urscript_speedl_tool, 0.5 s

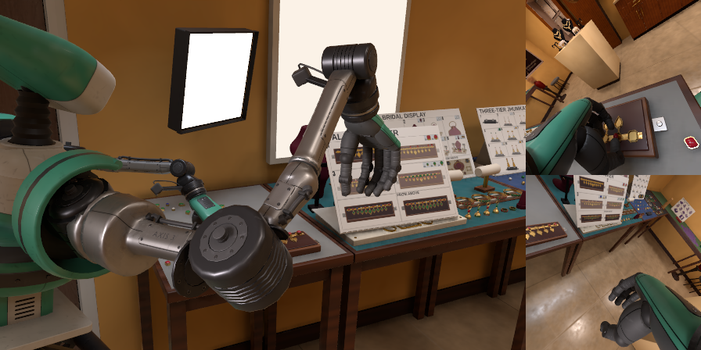R 162 262 747, -13 98 -13, 70 19 69, 36, tips 15 21 124, 21 72 125, 4 72 125, -12 73 122, -27 75 109. L -132 566 1111, 5 100 -4, -74 7 67, 7, tips 18 -30 107, 19 -61 108, 6 -44 68, -10 -42 61, -22 -40 55. Base. Camera 600, 1 31 95, 100 -2 0

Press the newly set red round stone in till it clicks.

speedl(in_tool([0.000, 0.000, 0.000, 0.00, 0.00, 0.00]), a=5) # right
rq_move(159) # right
set_thumb([0.000, 0.000, 0.000]) # right
set_index([0.000, 0.000, 0.000]) # right
set_middle([0.000, 0.000, 0.000]) # right
set_ring([0.000, 0.000, 0.000]) # right
set_little([0.000, 0.000, 0.000]) # right
speedl(in_tool([-0.001, 0.000, -0.004, 0.00, 0.00, 0.00]), a=5) # left
rq_move(243) # left
set_thumb([0.000, -0.006, 0.000]) # left
set_index([0.000, 0.006, 0.000]) # left
set_middle([0.000, 0.001, 0.009]) # left
set_ring([0.000, 0.002, 0.007]) # left
set_little([0.002, 0.002, 0.005]) # left
set_base([0.000, 0.000, 0.000])
